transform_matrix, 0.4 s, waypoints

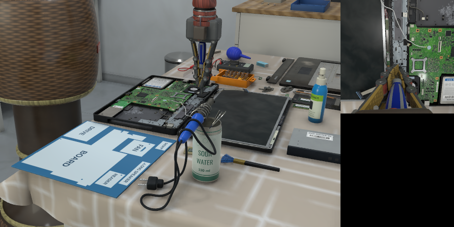R 537 -271 71, 0 0 -100, -93 37 0, 11. Base. Camera 417 -1443 457, 2 92 -39, 100 -2 1
matrix: -0.373 -0.928 -0.002 0.537 -0.928 0.373 -0.005 -0.271 0.005 0.000 -1.000 0.071; gripper: 0.011
base: 0.000 0.000 0.000

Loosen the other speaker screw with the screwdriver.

matrix: 0.538 -0.843 -0.004 0.539 -0.843 -0.538 0.001 -0.271 -0.003 0.003 -1.000 0.069; gripper: 0.002
